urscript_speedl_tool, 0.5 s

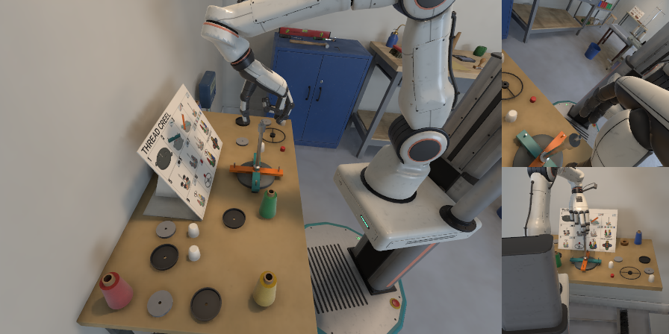R 69 402 695, 0 100 0, 97 0 23, 84, tips 21 14 177, 34 120 178, 9 119 178, -14 57 92, -30 54 83. Base. Camera 666, 5 66 75, 100 -8 0

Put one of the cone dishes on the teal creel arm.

speedl(in_tool([-0.106, -0.042, 0.081, 0.01, -0.01, -0.09]), a=5)
rq_move(96)
set_thumb([0.000, 0.000, 0.000])
set_index([0.000, 0.000, 0.000])
set_middle([0.000, 0.000, 0.000])
set_ring([0.000, 0.000, 0.000])
set_little([0.000, 0.000, 0.002])
set_base([0.000, 0.000, 0.000])
